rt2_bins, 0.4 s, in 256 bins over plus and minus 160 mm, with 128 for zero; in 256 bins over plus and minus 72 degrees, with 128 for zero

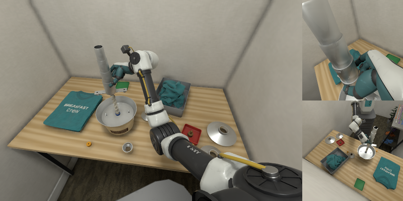R 611 -44 364, -10 77 -63, 99 13 -1, 30, tips 15 16 124, 15 77 125, 6 45 63, -10 43 56, -22 42 51. Base. Head -23 46. Camera 68 -34 751, 64 -27 -72, -39 -92 0

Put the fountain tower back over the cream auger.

0 127 127 77 128 128 128 217 128 128 128 128 128 128 128 128 128 128 128 128 128 128 128 128 128 128 128 128
